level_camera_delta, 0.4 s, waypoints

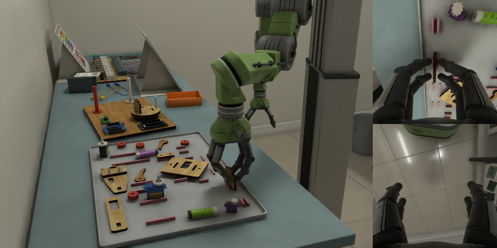R 343 713 1809, 0 100 0, -100 0 -6, 126, tips 18 -74 147, 18 74 147, -18 74 147, -18 -74 147. L 92 450 830, 0 100 1, -96 0 -26, 12, tips 18 14 147, 18 -14 147, -18 -14 147, -18 14 147. Base. Camera 1314, -1 36 93, 100 3 0

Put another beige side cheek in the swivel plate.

R500500500500500500500t500500500i500500500m500500500r500500500 L500500500500500500490t500495500i500506500m500505500r500494500 B500500500
